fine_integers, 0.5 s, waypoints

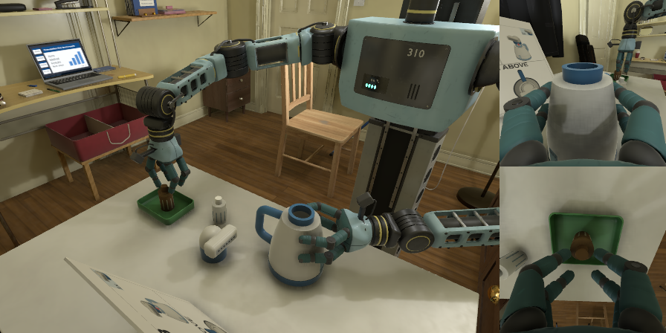R 574 -342 77, 0 0 -100, 21 -98 0, 31, tips 18 -24 131, 19 23 131, -19 21 131, -19 -21 131. L 493 27 101, 71 -71 0, -71 -71 -1, 69, tips 18 42 131, 19 -44 131, -19 -56 131, -19 56 131. Base. Camera 882 264 522, -61 -60 -52, -71 71 1
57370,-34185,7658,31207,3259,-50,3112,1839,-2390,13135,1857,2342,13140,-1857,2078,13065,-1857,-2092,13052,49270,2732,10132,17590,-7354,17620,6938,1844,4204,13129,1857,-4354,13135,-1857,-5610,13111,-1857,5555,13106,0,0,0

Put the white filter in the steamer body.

56008,-31458,11207,31206,3254,-61,3118,1838,-2466,13126,1857,2415,13134,-1857,2330,13138,-1857,-2230,13064,49464,2631,10120,17609,-7340,17615,5440,1850,1520,12779,1757,-162,12138,-2057,-1712,12910,-1957,1965,13046,-5,6,1
